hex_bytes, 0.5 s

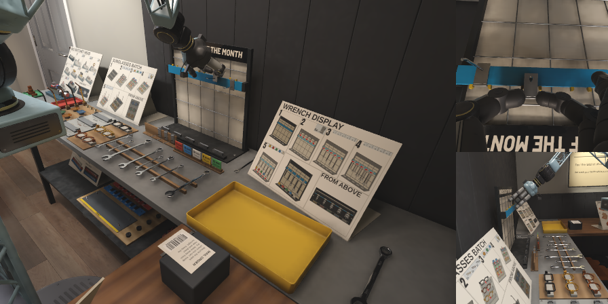R -47 260 1123, 49 64 60, -76 -2 65, 14, tips 0 -22 158, 30 99 174, 0 16 159, -30 99 174. Camera 1437, 1 48 88, 100 -3 0

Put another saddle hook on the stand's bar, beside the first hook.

80080F7F97FF8007FFFFD80080080080083B7DF80080080080083B7DF
